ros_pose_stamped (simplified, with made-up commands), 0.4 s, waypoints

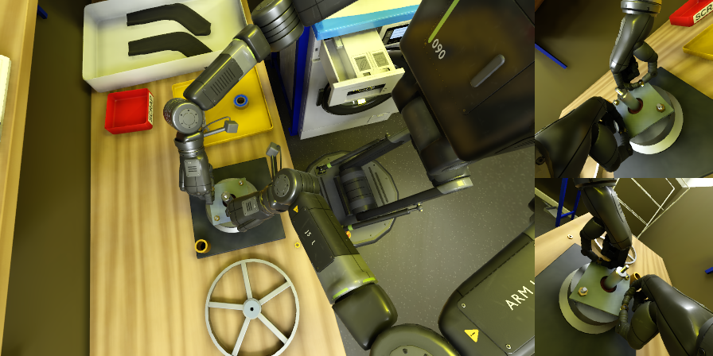R 554 7 69, 1 8 -100, 19 98 8, 0, tips 17 35 106, 20 58 108, 6 43 67, -9 40 59, -21 40 54. L 475 89 68, 8 0 -100, -100 0 -8, 1, tips 18 -34 106, 19 -57 107, 7 -44 67, -10 -40 60, -21 -40 54. Base. Camera 412 222 710, -2 -31 -95, -97 23 -6
right_pose: {position: {x: 0.5543, y: 0.0071, z: 0.0691}, orientation: {x: 0.093, y: 0.995, z: 0.040, w: 0.002}}
right_gripper: {position: 0.0003}
right_thumb: {thumb_x: 0.0173, thumb_y: 0.0353, thumb_z: 0.1056}
right_index: {index_x: 0.0195, index_y: 0.0577, index_z: 0.1076}
right_middle: {middle_x: 0.0065, middle_y: 0.0435, middle_z: 0.0672}
right_ring: {ring_x: -0.0095, ring_y: 0.0405, ring_z: 0.0591}
right_little: {little_x: -0.0211, little_y: 0.0399, little_z: 0.0536}
left_pose: {position: {x: 0.4749, y: 0.0893, z: 0.0677}, orientation: {x: -0.707, y: 0.706, z: -0.028, w: 0.029}}
left_gripper: {position: 0.0009}
left_thumb: {thumb_x: 0.0176, thumb_y: -0.0343, thumb_z: 0.1058}
left_index: {index_x: 0.0186, index_y: -0.0568, index_z: 0.1068}
left_middle: {middle_x: 0.0066, middle_y: -0.0435, middle_z: 0.0675}
left_ring: {ring_x: -0.0097, ring_y: -0.0400, ring_z: 0.0599}
left_little: {little_x: -0.0206, little_y: -0.0401, little_z: 0.0545}
base: {forward: 0.0000, left: 0.0000, turn_left: 0.000}

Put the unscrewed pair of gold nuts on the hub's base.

right_pose: {position: {x: 0.5545, y: 0.0068, z: 0.0718}, orientation: {x: 0.093, y: 0.995, z: 0.040, w: 0.003}}
right_gripper: {position: 0.0000}
right_thumb: {thumb_x: 0.0187, thumb_y: 0.0439, thumb_z: 0.1020}
right_index: {index_x: 0.0205, index_y: 0.0488, index_z: 0.1030}
right_middle: {middle_x: 0.0065, middle_y: 0.0444, middle_z: 0.0635}
right_ring: {ring_x: -0.0104, ring_y: 0.0422, ring_z: 0.0566}
right_little: {little_x: -0.0212, little_y: 0.0412, little_z: 0.0510}
left_pose: {position: {x: 0.4759, y: 0.0897, z: 0.0706}, orientation: {x: -0.707, y: 0.706, z: -0.028, w: 0.029}}
left_gripper: {position: 0.0000}
left_thumb: {thumb_x: 0.0186, thumb_y: -0.0438, thumb_z: 0.1015}
left_index: {index_x: 0.0199, index_y: -0.0489, index_z: 0.1027}
left_middle: {middle_x: 0.0067, middle_y: -0.0446, middle_z: 0.0636}
left_ring: {ring_x: -0.0097, ring_y: -0.0410, ring_z: 0.0569}
left_little: {little_x: -0.0210, little_y: -0.0409, little_z: 0.0512}
